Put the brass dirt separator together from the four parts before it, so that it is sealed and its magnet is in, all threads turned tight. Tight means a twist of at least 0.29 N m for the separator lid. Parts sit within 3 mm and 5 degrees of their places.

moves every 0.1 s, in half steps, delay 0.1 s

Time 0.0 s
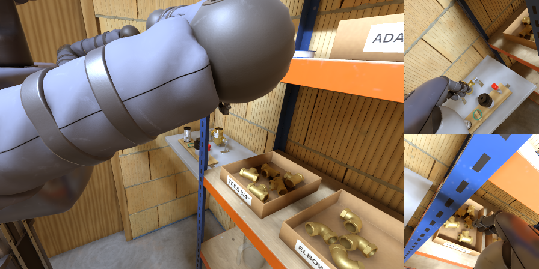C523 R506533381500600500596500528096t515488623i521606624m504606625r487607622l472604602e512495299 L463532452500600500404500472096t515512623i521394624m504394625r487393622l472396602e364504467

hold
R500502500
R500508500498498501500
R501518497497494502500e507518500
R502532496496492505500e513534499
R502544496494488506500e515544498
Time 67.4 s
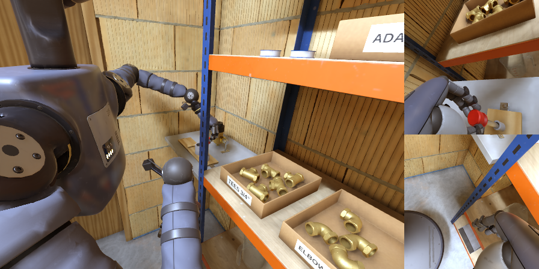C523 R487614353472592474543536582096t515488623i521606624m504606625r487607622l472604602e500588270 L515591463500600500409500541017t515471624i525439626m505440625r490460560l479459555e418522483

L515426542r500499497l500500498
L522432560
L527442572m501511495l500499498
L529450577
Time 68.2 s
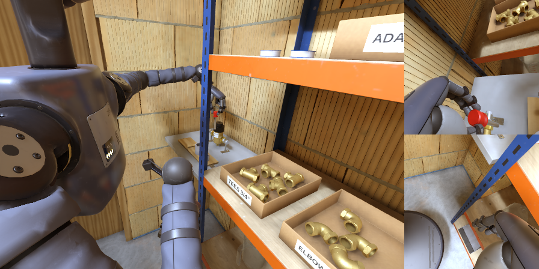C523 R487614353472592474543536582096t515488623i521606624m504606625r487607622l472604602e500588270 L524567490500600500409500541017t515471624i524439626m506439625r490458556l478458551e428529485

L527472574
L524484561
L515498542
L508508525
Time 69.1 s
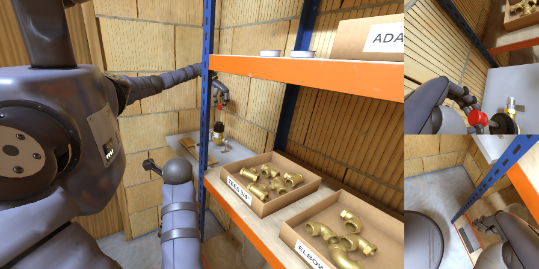C523 R487614353472592474543536582096t515488623i521606624m504606625r487607622l472604602e500589271 L532562510500600500409500541017t515471624i524439626m506439625r490458556l478458551e446533483

L506508498504500502500
L505510496
L502512499
L500514500
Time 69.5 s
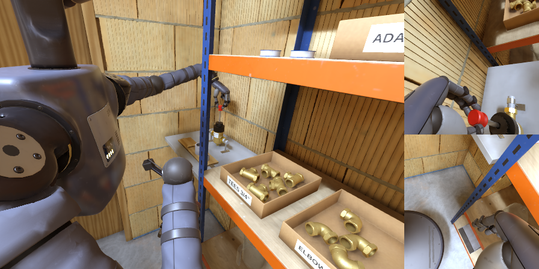C523 R487614353472592474543536582096t515488623i521606624m504606625r487607622l472604602e500589271 L532564509499600502409498541017t515471624i524439626m506439625r490458556l478458551e447534483

L497520500
L499536498
L500552500499500498500
L500558500
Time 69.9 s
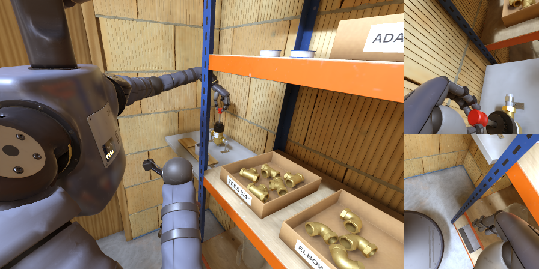C523 R487614353472592474543536582096t515488623i521606624m504606625r487607622l472604602e500589271 L532569509499600502409498541017t515471624i524439626m506439625r490458556l478458551e445535483

L498554501497498500500
L500538500
L500524500499500498500t503477492r500499499
hold
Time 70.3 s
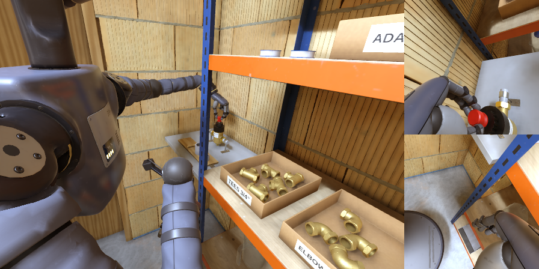C523 R487614353472592474543536582096t515488623i521606624m504606625r487607622l472604602e500589271 L532580510499600500409499540017t515471624i524439626m506439625r490458556l478458551e444538483

L499502498
hold
hold
L500496500t502482495i498510497m499508497
Lt501494499i499504499m500503499
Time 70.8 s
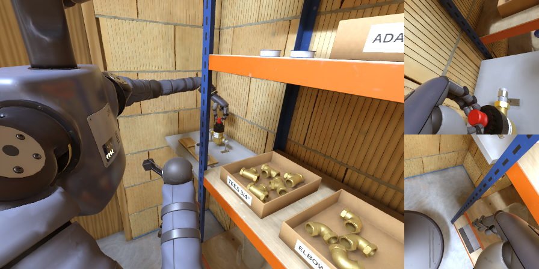C523 R487614353472592474543536582096t515488623i521606624m504606625r487607622l472604602e500589271 L532582509500600500409500541017t516471624i524439626m506439625r490457556l478458551e444539483

L502494499t500501500i500499500m500499500
L500492497t500502500i500498500m501498500
L499480498t500503500i500497500m500497500
L499466498t500504500i500496500m500496500
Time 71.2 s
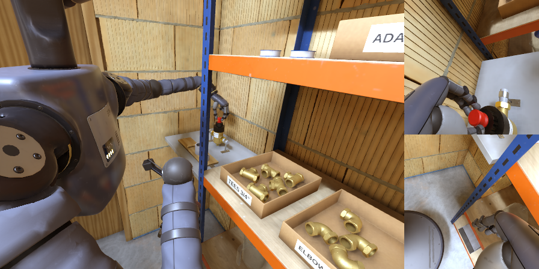C523 R487614353472592474543536582096t515488623i521606624m504606625r487607622l472604602e500589271 L532581509500600500409500541022t516474625i525437626m506438626r490457556l478458551e444538483

L492442491t500511499i499488499m500487499r500500503l501502503
L483426480t500515499i499483499m500482499r500501503l500501503
L466434458t500511500r500502507l500502505
L450454435r500501503l500501503
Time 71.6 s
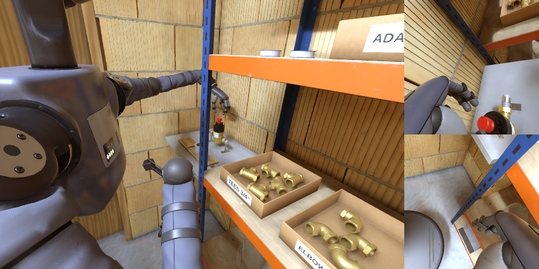C523 R487614353472592474543536582096t515488623i521606624m504606625r487607622l472604602e500589271 L531569507500600500409500540044t516484624i524425625m507425625r490458558l478459553e442535484

L442476426i500498500r500500502
L445492429r500500502l501500502
L458502444
L473502462r500500502
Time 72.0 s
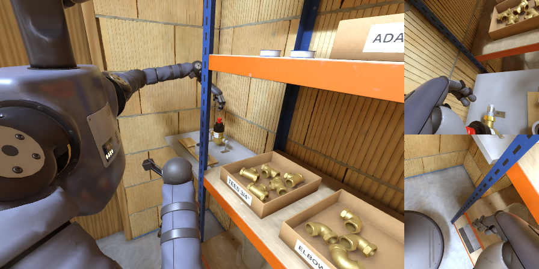C523 R486614353472592474543536582096t515488623i521606624m504606625r487607622l472604602e500589271 L521563494500600501409500540057t516489624i524418625m506418625r490459562l478460556e423526484

L487502482r500500502l500500502
Lr500500502
Lt499499500
Lr500501501
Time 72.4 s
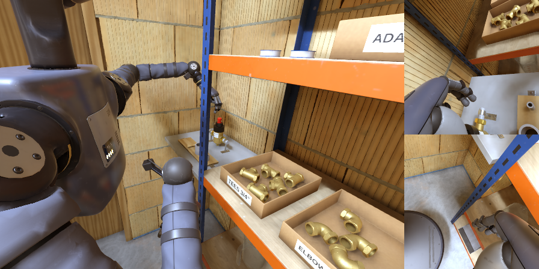C523 R487614353472592474543536582096t515488623i521606624m504606625r487607622l472604602e500589271 L515563487500600500409500540057t516489624i524418625m506418625r490459564l479460559e418522483

hold
hold
hold
hold
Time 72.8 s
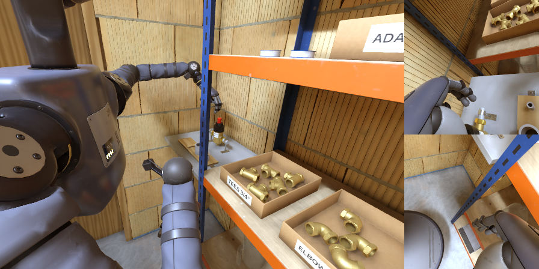C523 R487614353472592474543536582096t515488623i521606624m504606625r487607622l472604602e500589271 L515563488500600500409500541056t515489625i524418625m506418625r490460566l478460560e418522483

hold
hold
hold
hold
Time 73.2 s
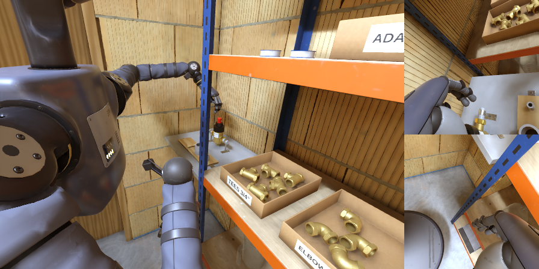C523 R487614353472592474543536582096t515488623i521606624m504606625r487607622l472604602e500589271 L515563488500600500409500541056t515489625i524418625m506418625r490460566l478460560e418522483

done
